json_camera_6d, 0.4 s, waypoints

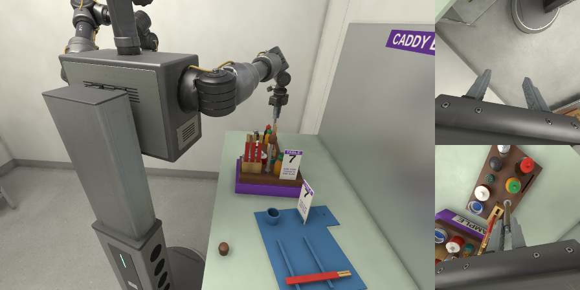R 327 -160 1157, 0 86 51, 77 -32 55, 13. L -319 -297 1055, 0 86 51, -81 30 -50, 60. Base. Camera 1507, 0 -86 -51
{"right": {"position": [0.327, -0.160, 1.157], "rotation": [-0.640, -0.392, 0.660, 0.768, -0.325, 0.552], "gripper": 0.013}, "left": {"position": [-0.319, -0.297, 1.055], "rotation": [0.581, 0.416, -0.700, -0.814, 0.299, -0.498], "gripper": 0.060}, "base": [0.000, 0.000, 0.000]}

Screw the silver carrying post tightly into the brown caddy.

{"right": {"position": [0.327, -0.133, 1.174], "rotation": [-0.641, -0.393, 0.660, 0.768, -0.326, 0.552], "gripper": 0.000}, "left": {"position": [-0.318, -0.297, 1.056], "rotation": [0.581, 0.416, -0.700, -0.814, 0.299, -0.498], "gripper": 0.060}, "base": [0.000, 0.000, 0.000]}
